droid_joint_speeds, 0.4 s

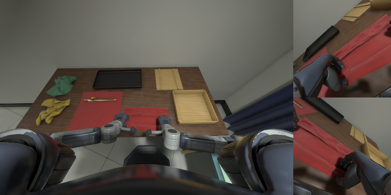R joints 69 40 -146 120 -17 -80 91, 297 -89 15, 2 5 -100, 100 -5 1, 35, tips 14 22 124, 21 71 125, 4 72 125, -13 72 122, -28 74 109. L joints 73 54 -146 121 -11 -66 88, 315 140 15, 1 -3 -100, -100 5 -1, 34, tips 14 -22 124, 21 -71 125, 4 -72 125, -12 -72 122, -28 -73 110. Torso joints 645. Base. Head 0 57. Camera 100 0 673, 54 0 -84, 0 -100 0

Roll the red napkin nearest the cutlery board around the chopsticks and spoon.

[0.00, 0.01, 0.00, 0.00, 0.00, 0.01, 0.00, 0.79, 0.000, 0.019, -0.003, 0.000, -0.011, -0.003, 0.000, -0.007, -0.001, 0.000, -0.008, 0.000, 0.000, -0.008, 0.000, 0.00, 0.00, 0.01, 0.00, 0.01, 0.01, 0.00, 0.81, 0.002, -0.021, -0.005, 0.000, 0.014, -0.003, 0.000, 0.008, -0.002, 0.000, 0.011, 0.000, 0.000, 0.010, 0.000, 0.000, 0.000, 0.000, 0.000, 0.00, 0.00]
